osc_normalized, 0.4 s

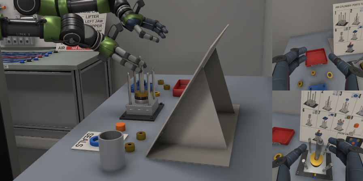R 536 3 155, 87 5 -50, 15 -97 17, 53, tips 0 -36 146, 12 35 147, -12 35 147. L 549 222 215, 86 -7 -50, -18 -97 -17, 54, tips 0 36 146, 12 -35 147, -12 -35 147. Base. Camera 836 -1016 387, -29 92 -28, 96 28 -5

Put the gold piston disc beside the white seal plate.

[0.002, -0.002, -0.345, 0.000, 0.000, 0.000, 0.15, 0.000, 0.000, 0.000, 0.000, 0.000, 0.000, 0.000, 0.000, 0.000, 0.000, 0.000, 0.000, 0.000, 0.000, 0.000, 0.15, 0.000, 0.000, 0.000, 0.000, 0.000, 0.000, 0.000, 0.000, 0.000, 0.000, 0.000, 0.000]
